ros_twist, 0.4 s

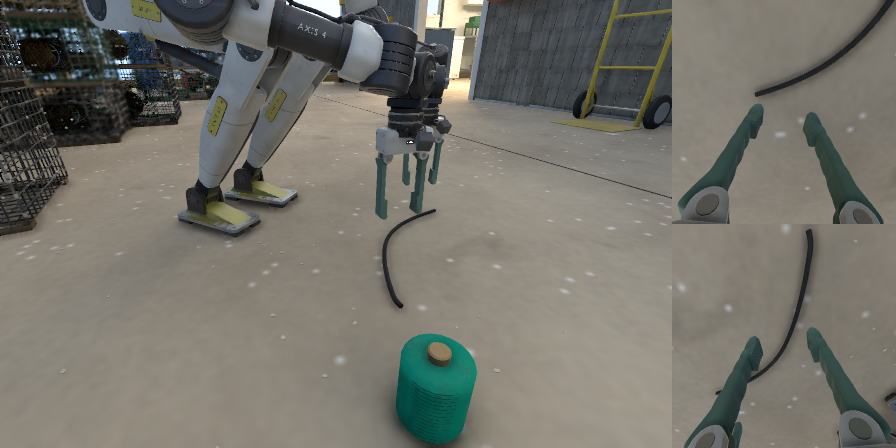R 510 -89 130, 1 0 -100, -72 -70 -1, 64. L 495 183 107, 1 0 -100, -86 -50 -1, 58. Camera 658 -706 402, -38 81 -44, 91 42 -1

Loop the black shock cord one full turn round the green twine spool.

right_twist: {linear: {x: 0.008, y: -0.048, z: -0.032}, angular: {x: -0.01, y: -0.01, z: 1.27}}
right_gripper: {position: 0.064}
left_twist: {linear: {x: 0.018, y: 0.007, z: -0.019}, angular: {x: 0.00, y: 0.00, z: -1.85}}
left_gripper: {position: 0.055}
